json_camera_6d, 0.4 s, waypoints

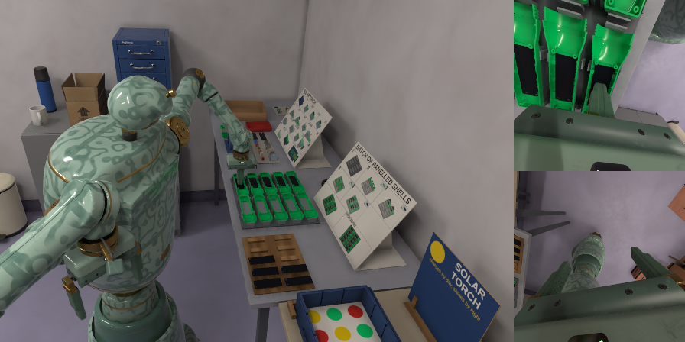R -280 232 717, -4 86 51, -64 37 -67, 110. L -72 44 1607, -5 86 51, -98 5 -19, 0. Base. Camera 895, 6 -86 -51
{"right": {"position": [-0.280, 0.232, 0.717], "rotation": [0.767, 0.354, -0.535, -0.640, 0.372, -0.672], "gripper": 0.110}, "left": {"position": [-0.072, 0.044, 1.607], "rotation": [0.190, 0.513, -0.837, -0.980, 0.053, -0.190], "gripper": 0.000}, "base": [0.000, 0.000, 0.000]}

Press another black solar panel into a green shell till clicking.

{"right": {"position": [-0.278, 0.231, 0.718], "rotation": [0.772, 0.353, -0.529, -0.635, 0.370, -0.678], "gripper": 0.110}, "left": {"position": [-0.071, 0.027, 1.598], "rotation": [0.182, 0.518, -0.836, -0.982, 0.049, -0.183], "gripper": 0.000}, "base": [0.000, 0.000, 0.000]}
